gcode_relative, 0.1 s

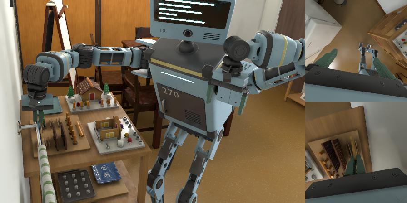R 668 -306 111, 4 -2 -100, 86 -51 5, 5. L 316 295 289, 0 0 -100, 0 -100 0, 110. Base. Camera 1252 622 740, -75 -51 -43, -59 80 8

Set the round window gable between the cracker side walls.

T1 G91 G1 X-11.2 Y6.3 Z16.7 A0.0 B0.0 C0.0 S6.8
